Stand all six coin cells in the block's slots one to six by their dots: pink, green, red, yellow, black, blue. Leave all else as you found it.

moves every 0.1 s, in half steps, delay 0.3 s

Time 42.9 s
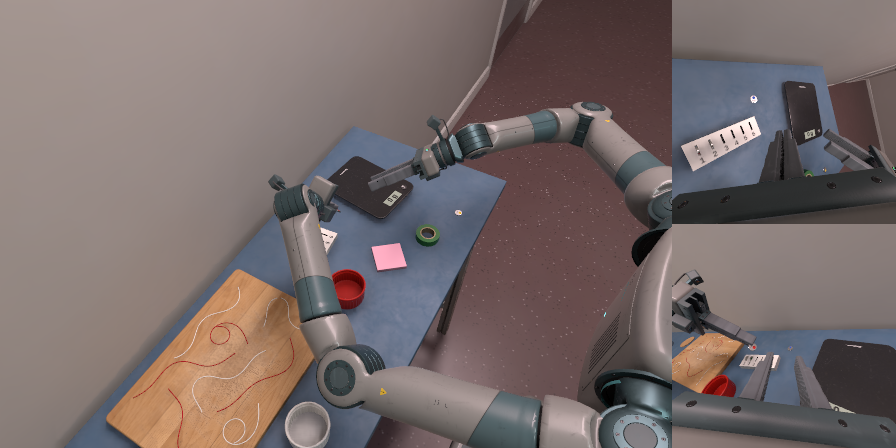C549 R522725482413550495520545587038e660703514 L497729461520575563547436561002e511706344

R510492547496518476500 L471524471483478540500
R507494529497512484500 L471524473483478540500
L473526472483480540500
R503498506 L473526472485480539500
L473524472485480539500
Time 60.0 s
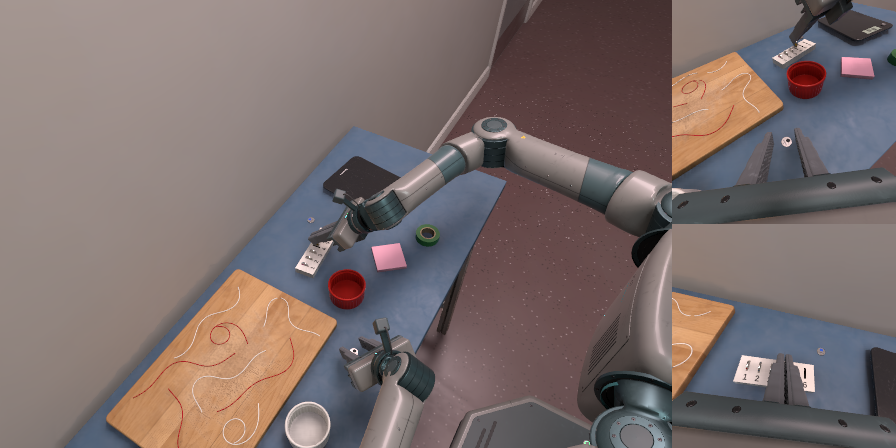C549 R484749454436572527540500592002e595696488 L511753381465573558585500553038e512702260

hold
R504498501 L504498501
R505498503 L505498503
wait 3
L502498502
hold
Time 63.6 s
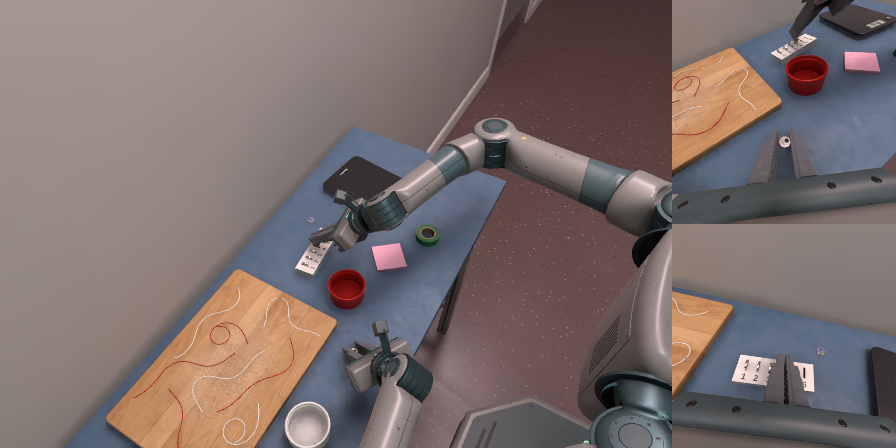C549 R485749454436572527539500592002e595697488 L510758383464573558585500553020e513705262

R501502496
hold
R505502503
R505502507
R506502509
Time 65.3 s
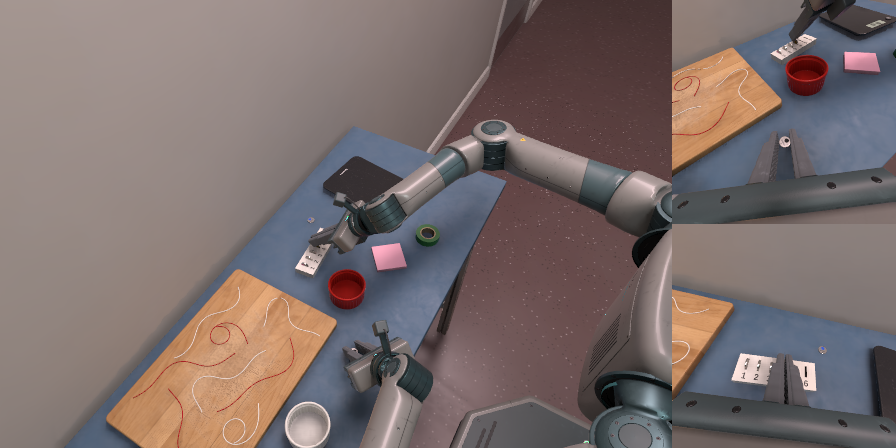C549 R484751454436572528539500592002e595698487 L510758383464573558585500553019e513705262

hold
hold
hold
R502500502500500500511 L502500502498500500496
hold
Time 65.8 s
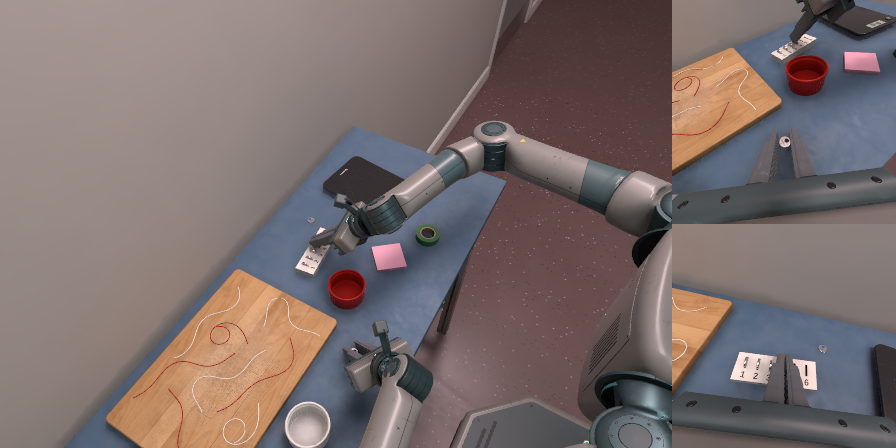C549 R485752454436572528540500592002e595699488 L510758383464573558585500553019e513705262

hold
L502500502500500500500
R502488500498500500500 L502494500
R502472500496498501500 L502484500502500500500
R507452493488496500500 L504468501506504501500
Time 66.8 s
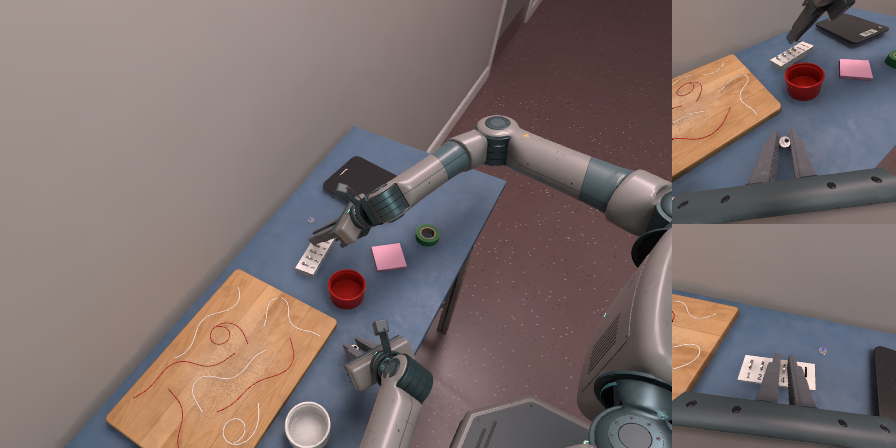C549 R486746453435574520537508593013e597696490 L511753383466571562586498551019e513704260

R554452438452486502500 L526430532533520502500
R554452438452486502500 L524430532533520502500e514494475
R554452436452486502500 L526432532533520500500e511492482
R554452436451486500500 L526432532533520500500
R554452436451486500500 L526432532533518500500
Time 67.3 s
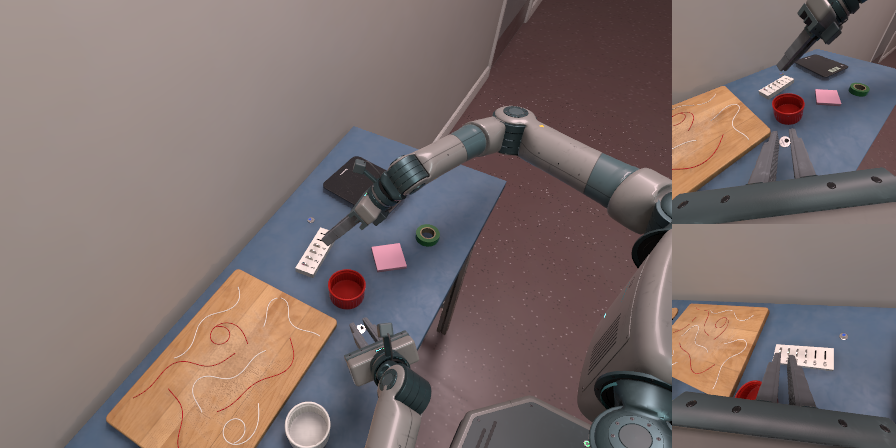C549 R495735441434574489529538588013e607695498 L515739389475556579592490537019e516701253

R554452436452486502500 L526432532533518502500
R554452436452486502500e544526517 L524436534531518503500
R554452436452486502500 L519442537529518503500e500522510
R554454436452486502500 L511454541527516501500e497532519
R551458432450486503500 L503464542520512500500e495538527
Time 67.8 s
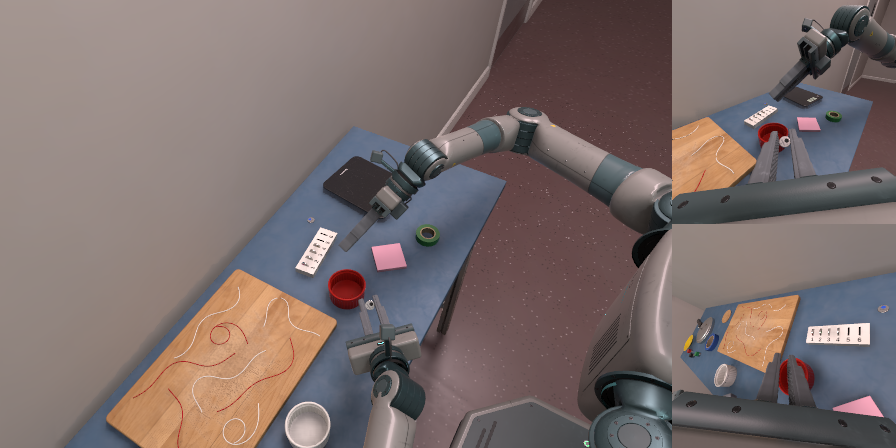C549 R506725428436565459521566572013e617699503 L520726395486536592596484521019e518701249

R545470431454488502500 L498476537514508500500e493534528
R535488431462490501500 L499484529e492524526
R524504439472492501500 L499490518e493514519
R516510451 Le496506511
R508508466
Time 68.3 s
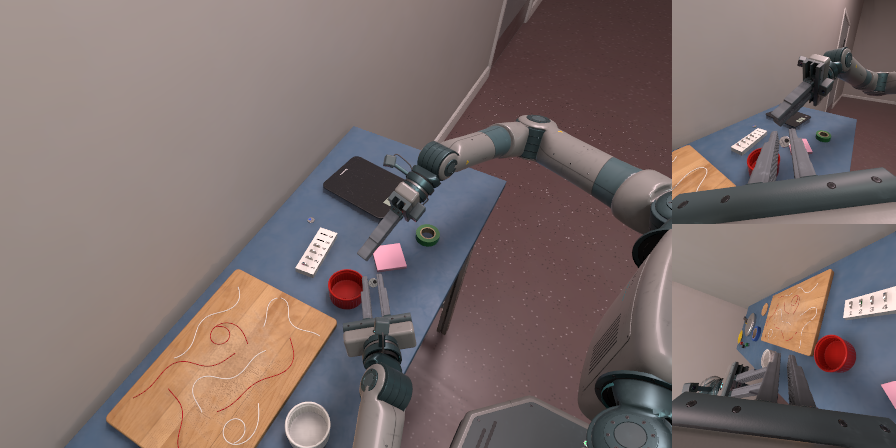C549 R516717415440546435515587548013e625706505 L521718403495522597598482509019e518706252

hold
hold
R504500497
hold
hold
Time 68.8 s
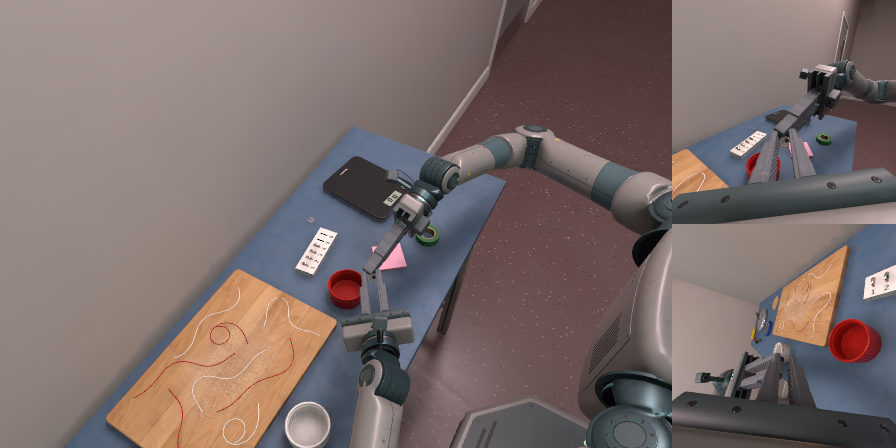C549 R518719407441539429513591540013e625712503 L520717405495521598598482509019e517708255

R502500500500500500487
hold
hold
R502498500
hold
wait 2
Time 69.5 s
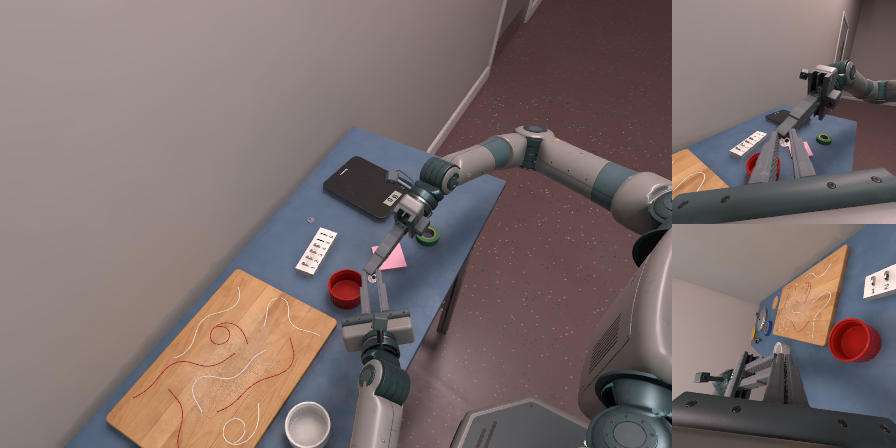C549 R518719407441539429513591540002e625712503 L520717405495521598598482509019e517708255

hold
R502498498
hold
hold
L504498499500500500519
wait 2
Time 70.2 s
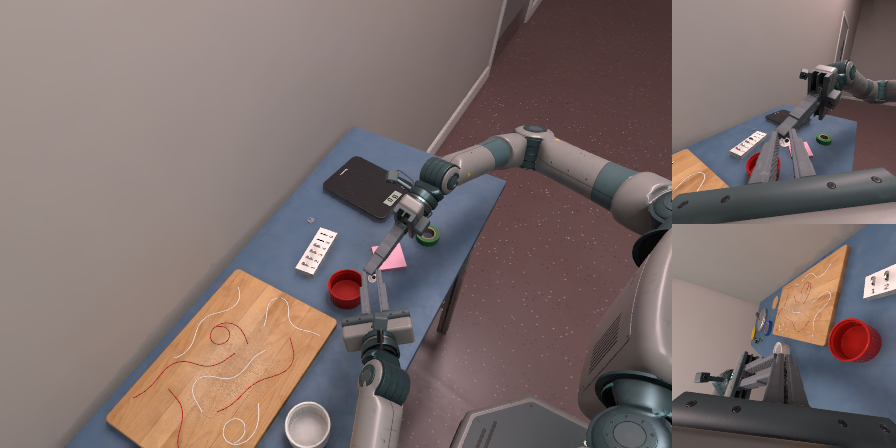C549 R518719407441539429513591540002e625712503 L520717405495521598598482509019e517708255

hold
R502498502 L502500498
R500492514502500500500 L504504485
R495488531506502501500 L503512473498500500500
R487488553518506501500 L486522478494498501500
R479496567532508498500 L462530494490496502500
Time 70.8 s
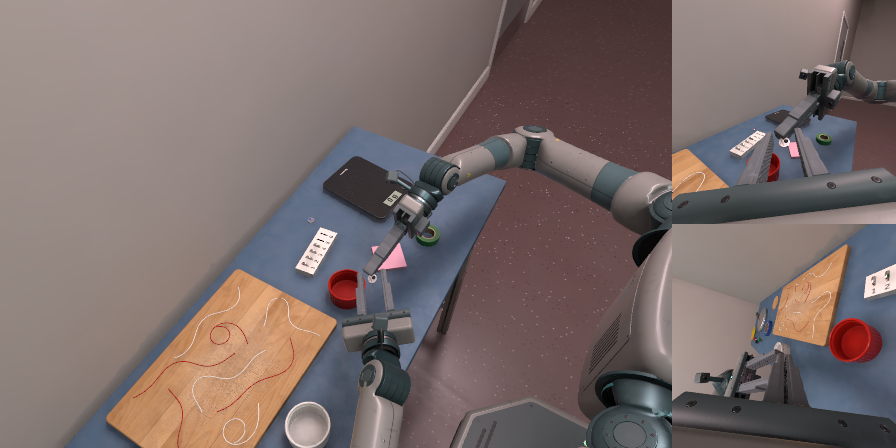C549 R518719407441539429513591540002e625712502 L521717405495521598598482509038e517708255

R468510575542510497500 L435534525486492502500
R460524576546512498500 L418536551484490501500
R456532575546514498500 L408534567482490501500e452476586
R454536575546514498500 L403534574482490501500
R456534573548514498500 L403532574480490501500
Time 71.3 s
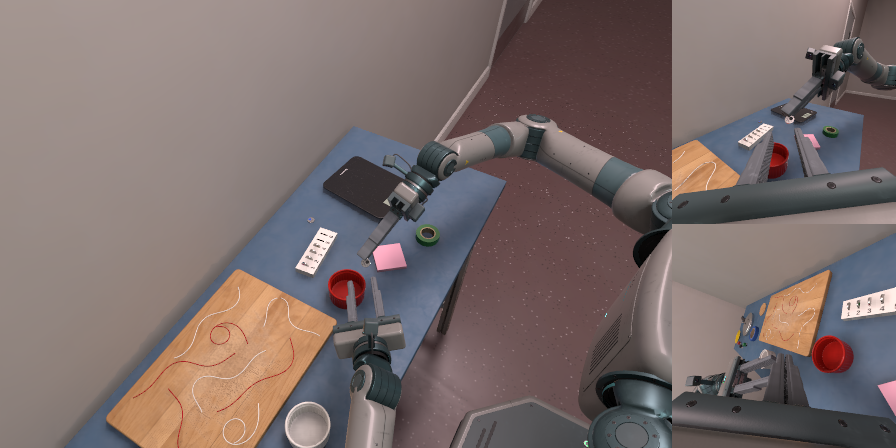C549 R514719418439551440516582554002e624706504 L514722404492526596598483513038e517706253

R456534573549514500500 L403532574480490501500
R456534571549514500500 L403532574480490501500e461466602
R456536571549514500500 L403532574482488501500e466468605
R456538573548514498500 L405532569482488501500e471468602
R456538571548514498500 L410530566484490503500e476468598
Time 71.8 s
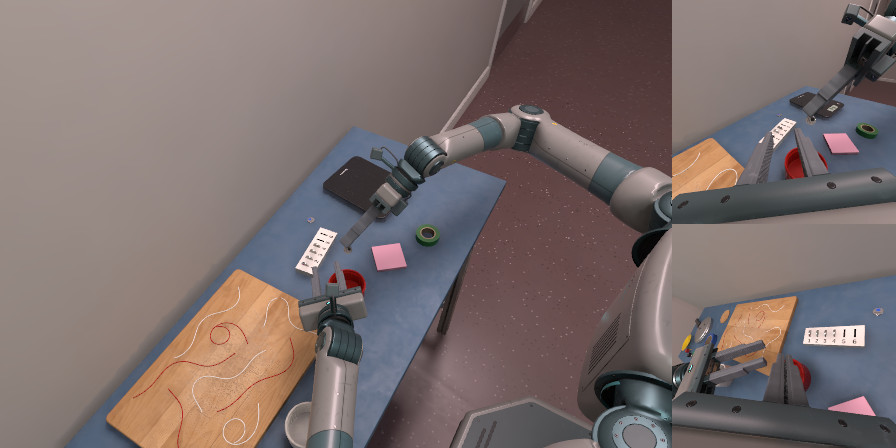C549 R504726433435568466522560577002e618698503 L494730419486539591597485521038e508701270

R456536571546514498500 L423524556486492502500e482474593
R455536569547514500500 L437520548488492502500e487482579
R457538568549514500500 L455514534490494502500
R460542564549512500500 L469508522492494501500
R470548548542512499500e453508464 L484504511
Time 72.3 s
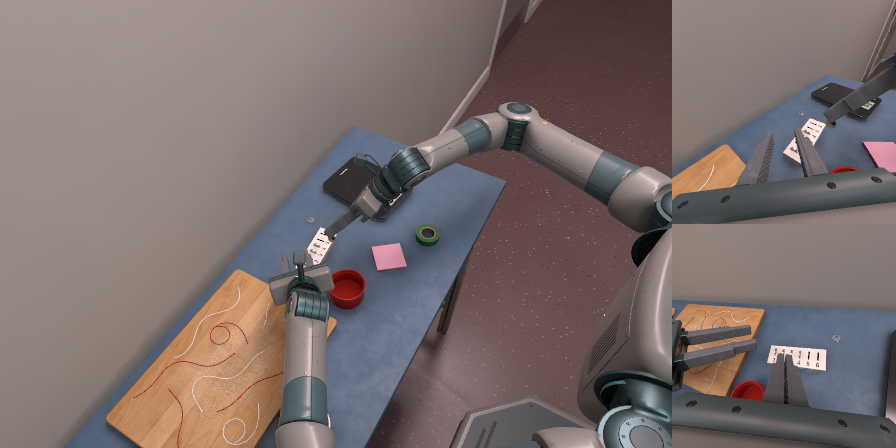C549 R494735448434575496531532590002e609693499 L475737433480548585595489528038e502694290

R479552532536510500500e460514466
R491546516524508500500
R497536507 L502498500
R502520502
hold
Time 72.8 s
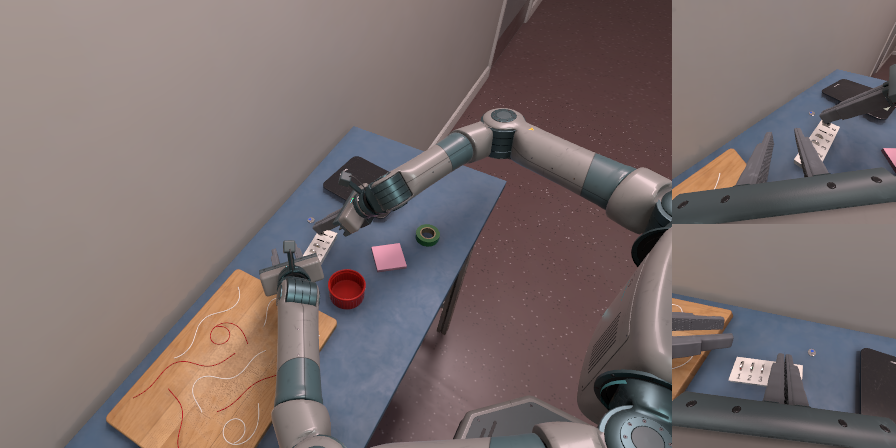C549 R487745459436573524538504592002e600693493 L469739437478552583594491531038e501692298

hold
hold
hold
hold
R502498500
L504498497
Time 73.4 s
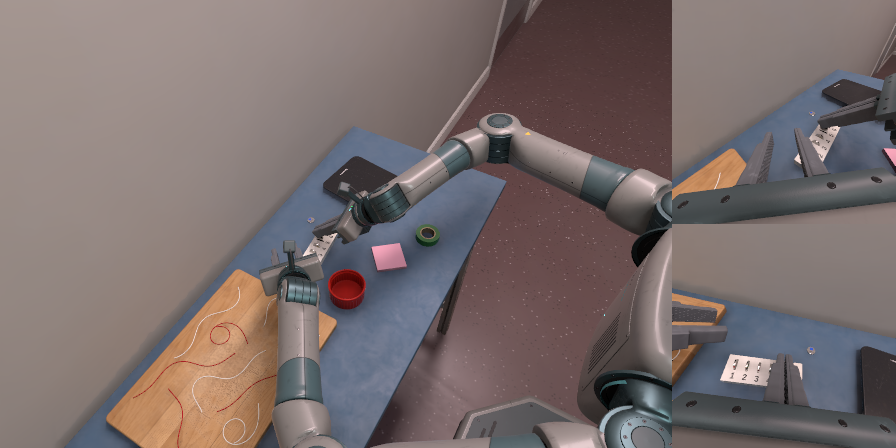C549 R487748459436572527540500592002e598695491 L469738437477552583594491532038e501692298

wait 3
R502502500500498500500
R502504500
R502506500
R502504500
R502504502
R505502503
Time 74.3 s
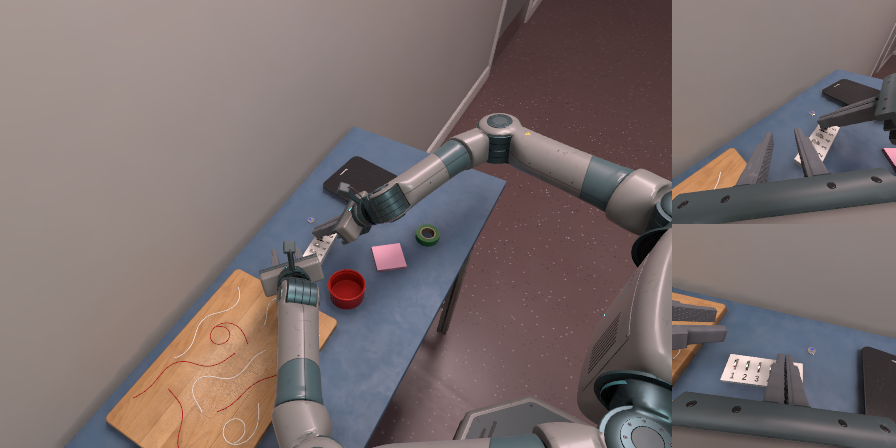C549 R487749459436572527539500592002e599696491 L469738436477552583594491532038e501692298

R505502503
hold
R502500498
R499502496
hold
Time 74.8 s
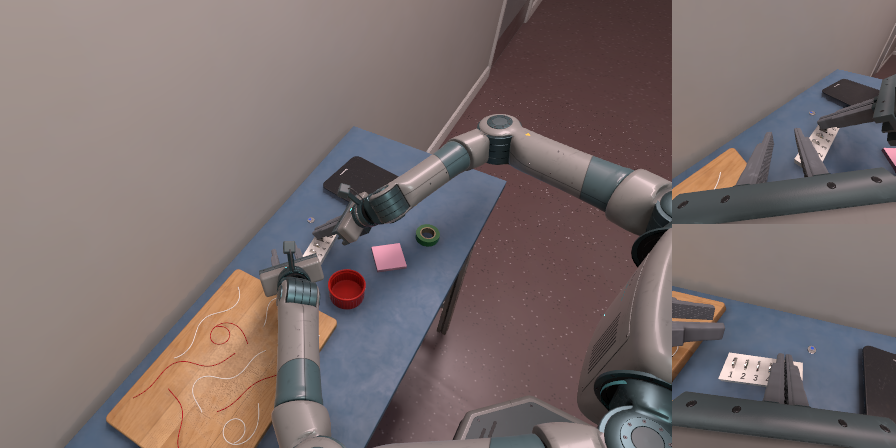C549 R487750459436572527539500592002e599696491 L469739436477552583594491532038e501692298

R502502498
hold
hold
hold
R502502500
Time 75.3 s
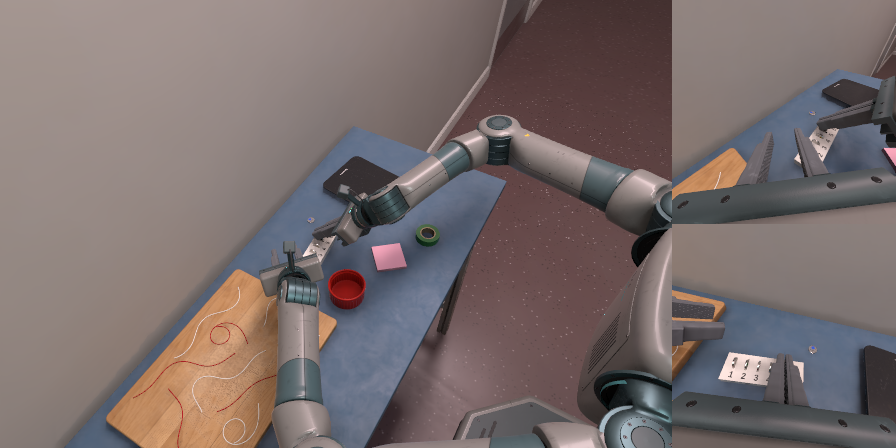C549 R486751459436572527539500592002e599697491 L469739436477552582594491532038e501692298

R502504502
R502506502
R502506502
hold
R502502500
hold
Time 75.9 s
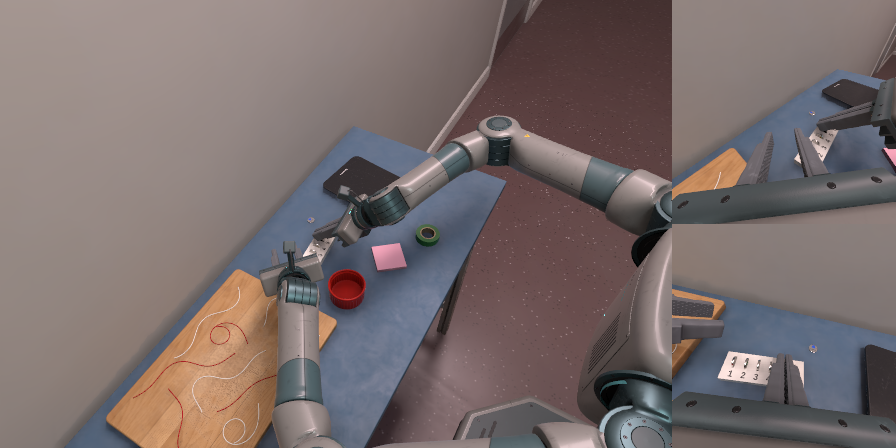C549 R486752459436572527539500592002e599697491 L469739436477552583594491532038e501692298

hold
R502500500500500500511
hold
hold
hold
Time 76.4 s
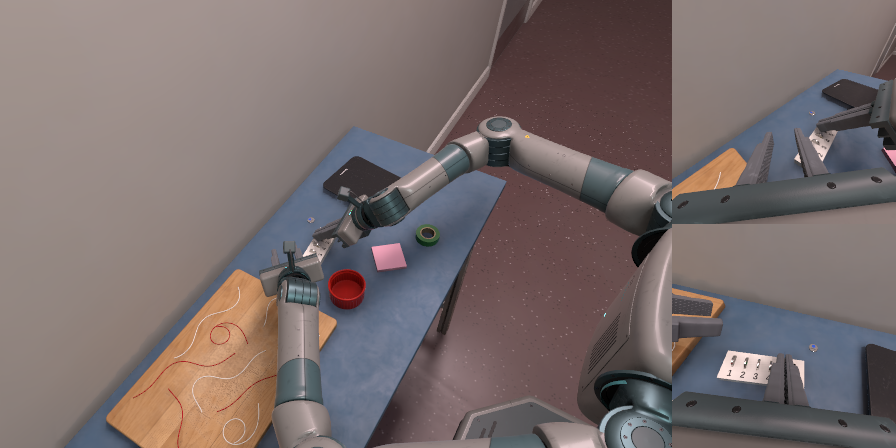C549 R487752459436572527539500592002e599698491 L469738436477552583594491532038e501692298

R502494500
R502482500
R502466500
R503446506494500503500
R503428516489500504500 L504498501
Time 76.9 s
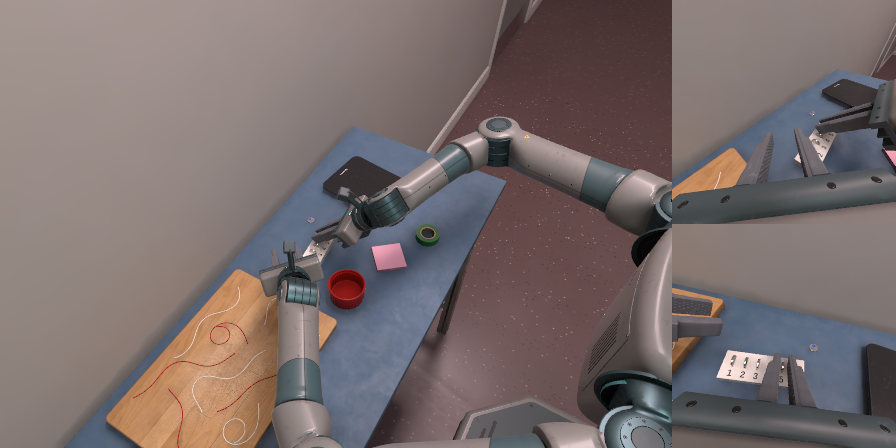C549 R487752459436572527539500592013e599698491 L469739436477552583594491532038e501692298

R502414534483500505500e529460529 L507496515498500500500
R502404548481498505500e536454534 L512496534496498501500
R500400559479498508500e541452536 L518494558492496501500
R501398565477498508500 L526496579490494500500
R502396567477498508500 L529500598488492500500e505492621
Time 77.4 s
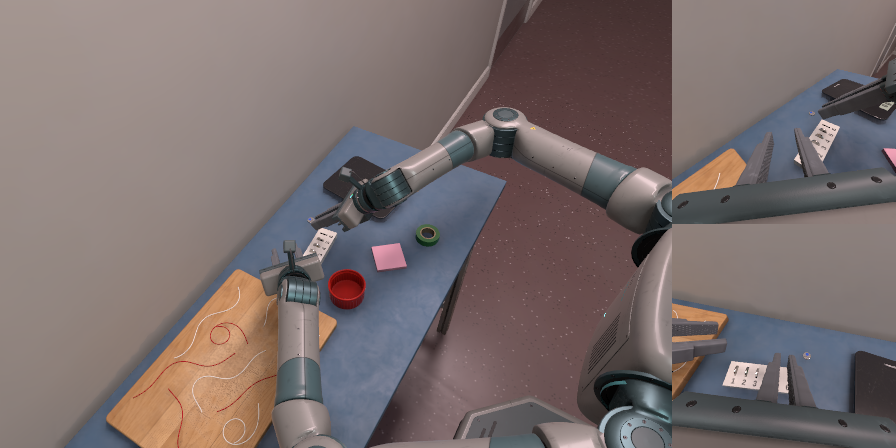C549 R486740462435572522539507592013e601693494 L469738437477552582594491532038e501692298

R501398565477498508500 L534506612486492500500
R501402563479498508500 L537516617484490503500
R502410559479498506500 L537524617482490503500
R502422548483498505500 L534532612484490503500
R501432540487500504500 L530538602484490501500e547504642
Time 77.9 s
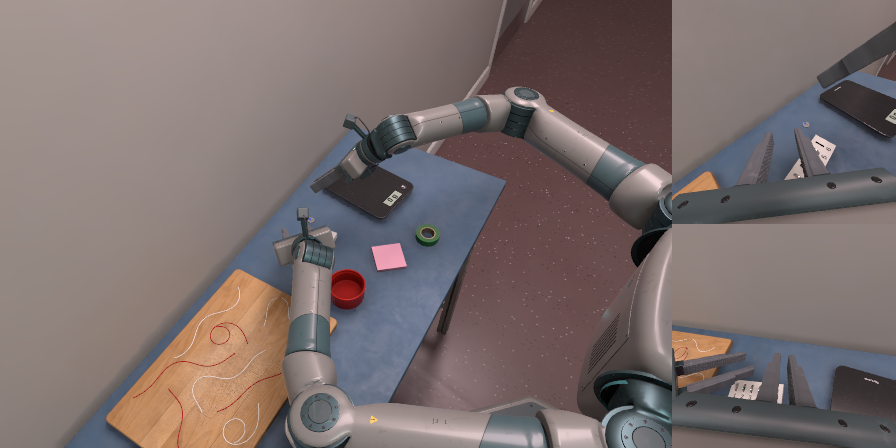C549 R486720476431571510537523590013e610684501 L474739456474559577593493536038e502691317

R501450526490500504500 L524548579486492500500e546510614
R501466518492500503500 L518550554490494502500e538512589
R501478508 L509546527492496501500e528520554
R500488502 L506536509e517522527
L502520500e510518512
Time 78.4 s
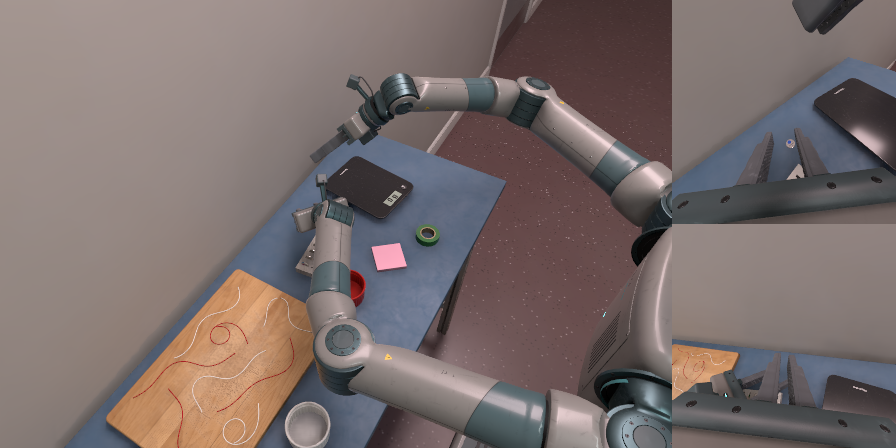C549 R486706485429570501535534587013e615679504 L480747477470567568591499542038e509692345

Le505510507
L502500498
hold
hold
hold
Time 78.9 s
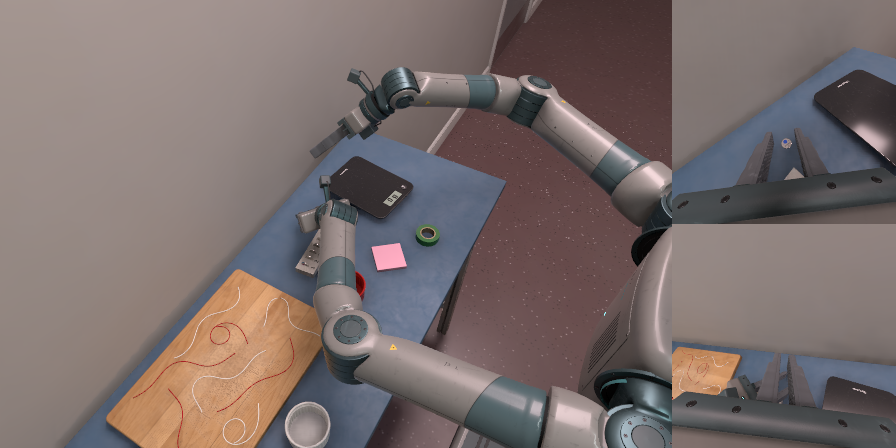C549 R486704486428569500535536587013e615678504 L481753480468568566590500543038e512694351

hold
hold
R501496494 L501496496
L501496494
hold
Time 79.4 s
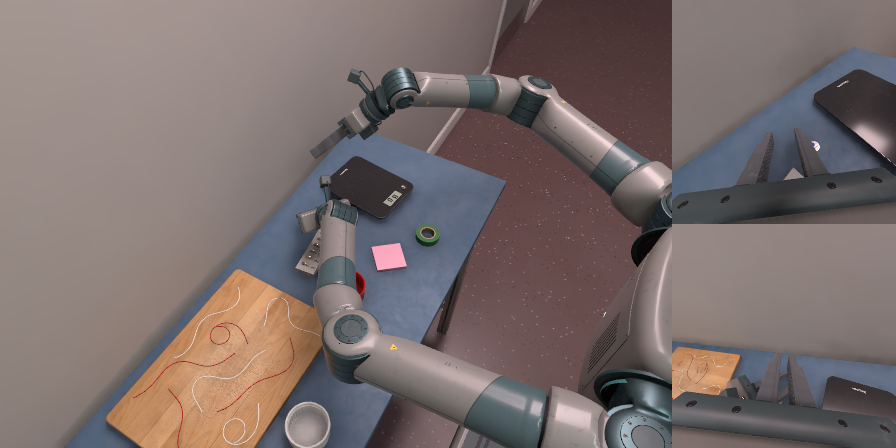C549 R486704486428569500535536587013e616678504 L481753480468568566590500543038e512695351

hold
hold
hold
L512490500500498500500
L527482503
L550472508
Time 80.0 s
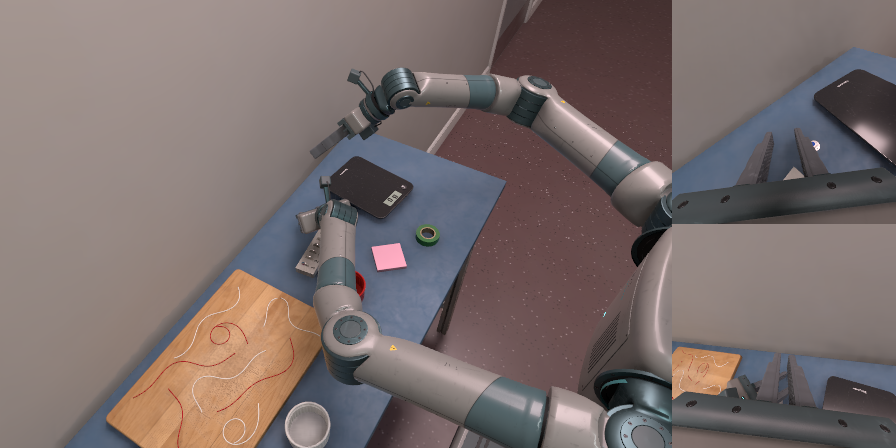C549 R486704486428569500535536587013e615678504 L481753479468568566590500543038e512694351

L565472509500496500500
L567484511
L556502508500496500500
L535518504
L518524501
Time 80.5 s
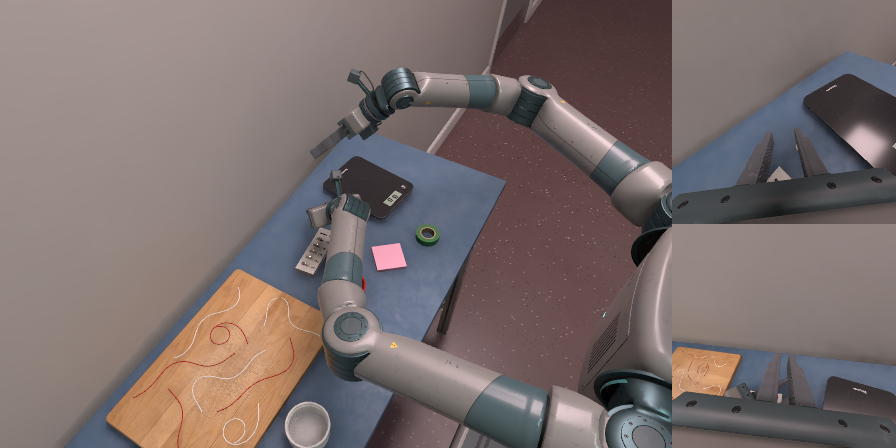C549 R486704486428569500535536587013e615678504 L488749481467568565589500545038e512693352

R499498496 L508518499
hold
L502502498
hold
hold
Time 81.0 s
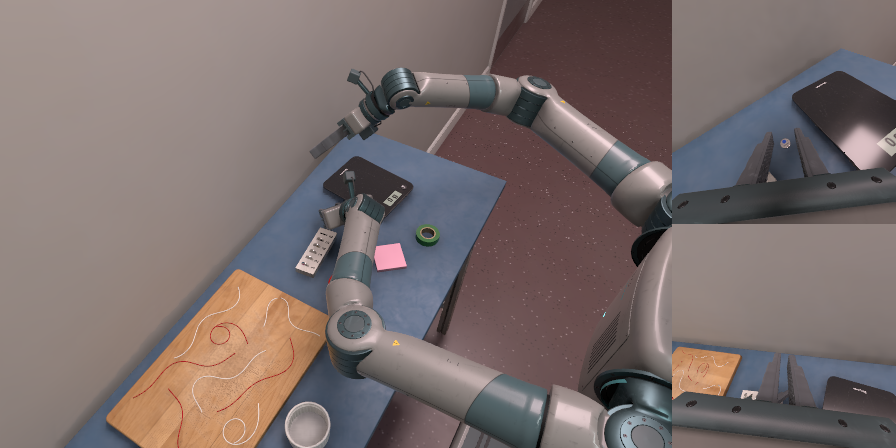C549 R486704486428569500535536587013e615678504 L494753482466568565589500546038e514695354

hold
L500504500500500500491
L496510503
L496516503
L496520503
L498518500
L500516498
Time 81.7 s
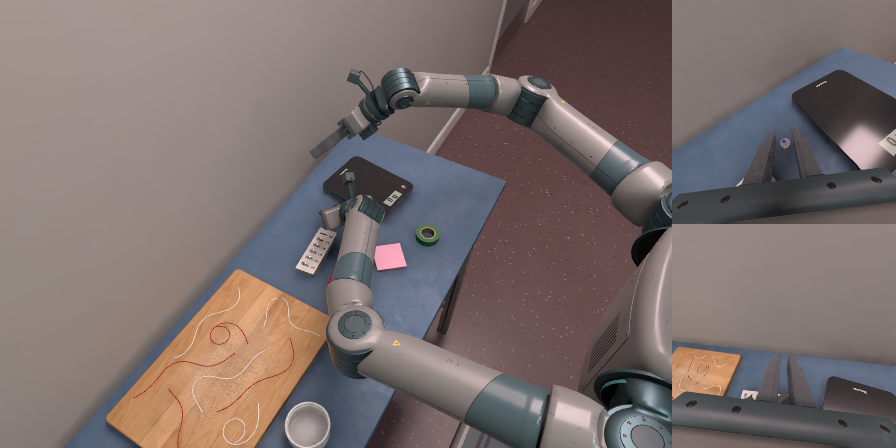C549 R486704486428569500535536587013e615678504 L494754483466569565589500546029e514696354

Le503502508
L501504496
hold
hold
hold
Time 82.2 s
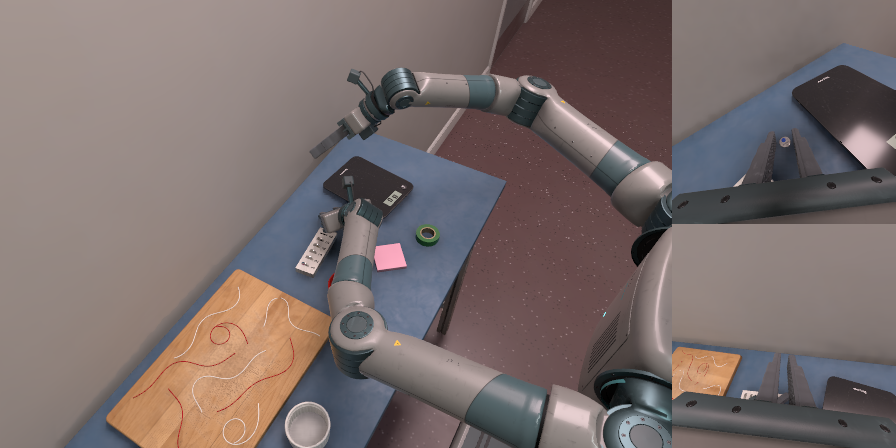C549 R486704486428569500535536587013e615678504 L494758483466569565589500546029e515698355

L502500498500500500497
hold
L501500496500500500497
hold
L499500496500500500497
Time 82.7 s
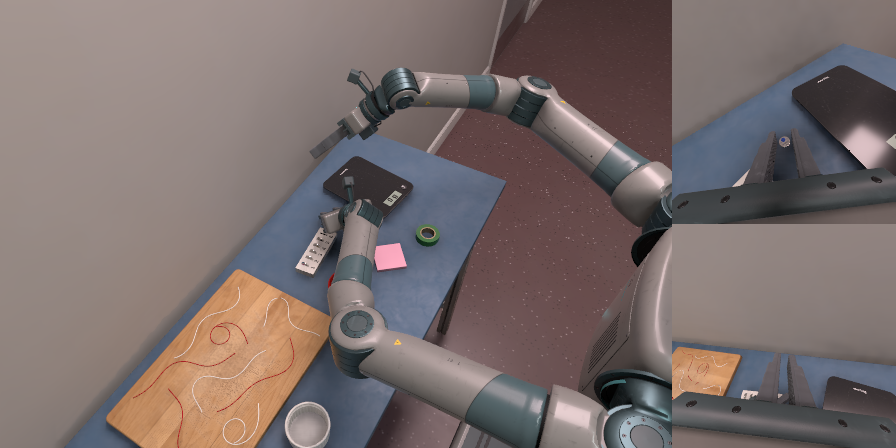C549 R486704486428569500535536587013e615678504 L494758483466568565589500546027e515698355

hold
L502500498500500500497
hold
L502500498500500500497
hold
hold
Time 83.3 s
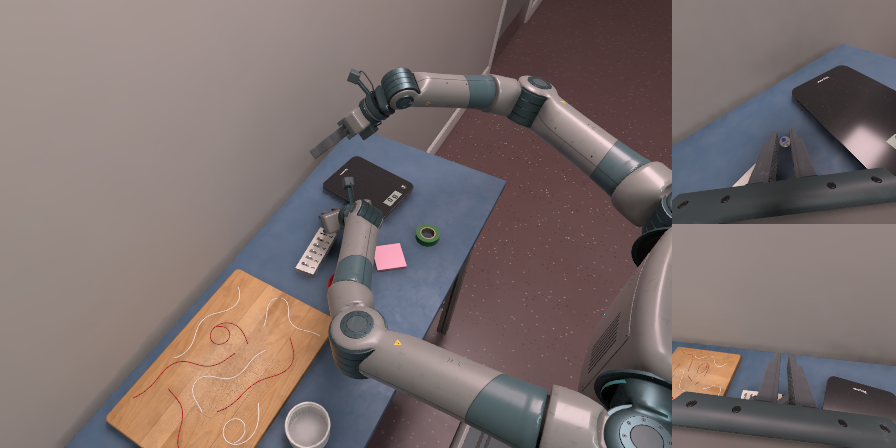C549 R486704486428569500535536587013e615678504 L494758483466568565589500546020e515698355

R503508495492500501500 L501484496502502500496
R505518493482502503500 L501466496506508499500
R507530491474502504500 L499442492513516496500
R506534489469502507500 L500426488519526495500
R505536485467502508500 L497418482523534494500
R506538487465502508500 L496414478527538493500
R506536489465504508500 L494412475527538491500
R506538489465504506500 L493412469529538491500
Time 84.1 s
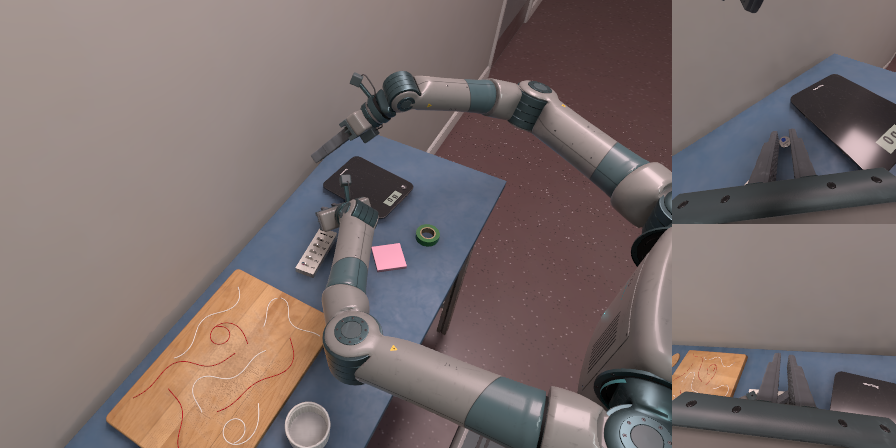C549 R487708485426567493535547581013e618683505 L493751483472565571592496539019e512696350

R506536487467502506500 L490416465529536493500
R506536487467502508500 L487424460527536493500
R506536487467502508500 L481434450527536493500
R506538487467502508500 L478444441527538493500
R505536485465502508500 L479474437529538493500
